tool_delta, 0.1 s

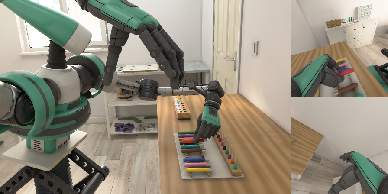R -13 88 409, 0 100 0, 97 0 -26, 96, tips 15 -12 123, 21 106 124, 4 106 125, -13 107 122, -28 104 102. L 170 436 896, -46 89 -6, 0 7 100, 2, tips 15 -35 124, 16 -58 125, 6 -44 66, -9 -40 58, -21 -40 53. Base. Camera 522, -1 28 96, 100 5 0

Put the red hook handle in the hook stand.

R500500500 L514532470498493494498t501490497i502510497m500500498r500499498l500500500 B500500500
